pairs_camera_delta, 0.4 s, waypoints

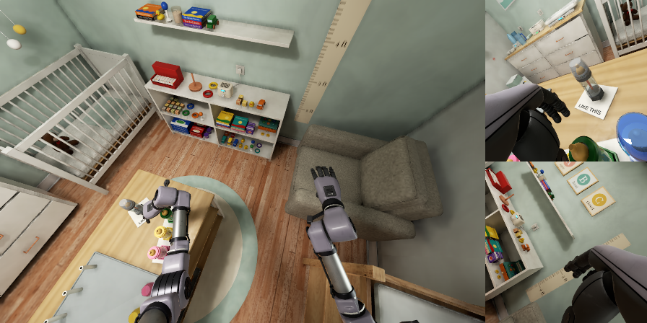R 315 92 677, 29 -3 96, -19 -98 3, 96, tips 15 -12 123, 26 105 124, 5 106 125, -16 106 122, -40 102 103. L -414 239 809, -1 47 88, 97 -21 12, 73, tips 15 -3 124, 25 -91 125, 5 -91 125, -15 -91 122, -38 -93 107. Base. Camera 1800, 0 -49 -87

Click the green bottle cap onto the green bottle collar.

R: position x=+0 y=+0 z=+0 rotation rx=+0.1 ry=+0.0 rz=+0.0 | L: position x=-3 y=+9 z=-13 rotation rx=-0.5 ry=-1.5 rz=-2.6 grip=-1 thumb thumb_x=-1 thumb_y=+0 thumb_z=+0 index index_x=+0 index_y=+0 index_z=+0 middle middle_x=+0 middle_y=+1 middle_z=+0 ring ring_x=+0 ring_y=+0 ring_z=+0 little little_x=+1 little_y=+3 little_z=+1 | base forward=+0 left=+0 turn_left=+0.0
